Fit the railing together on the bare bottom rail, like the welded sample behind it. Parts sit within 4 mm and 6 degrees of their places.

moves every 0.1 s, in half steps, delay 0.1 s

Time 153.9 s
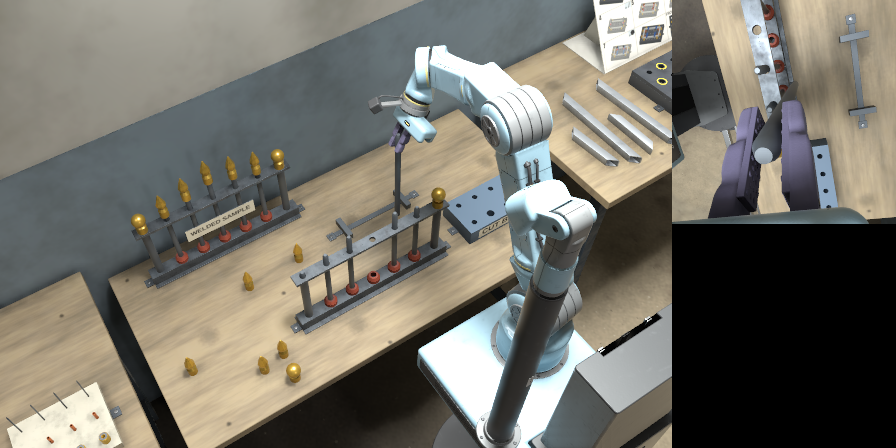C552 R512781524460588476449501586013e562708467

R438464444
R440470444
R452478456
R468486470
R486494486
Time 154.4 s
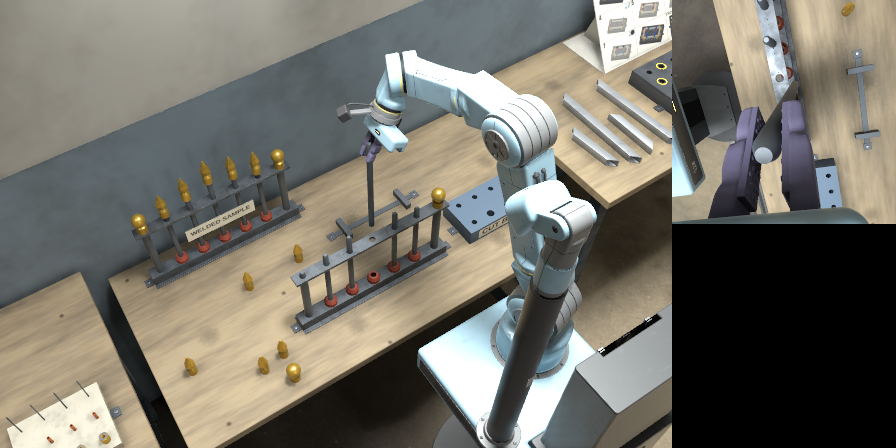C552 R496774510460588476449500586013e561706458

hold
hold
hold
hold
R506502484
R512508468
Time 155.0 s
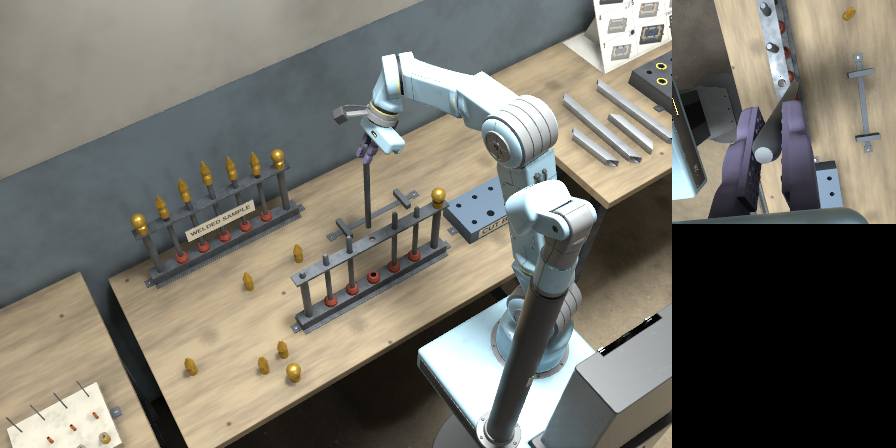C552 R495774509460588476449500586013e561706457

R512510468
R508514480
R504514492
R502510496
R500508500
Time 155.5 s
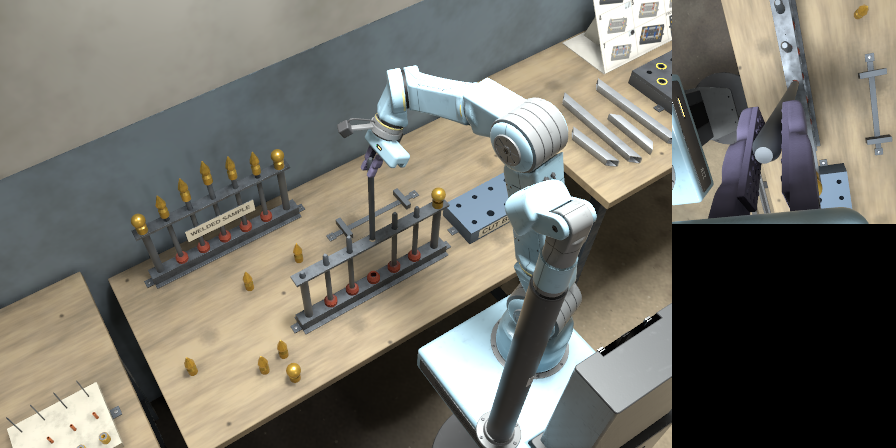C552 R498777503460588476449500586013e564704454

R500510500
R500514500
R500516500
R500516500
R502514500
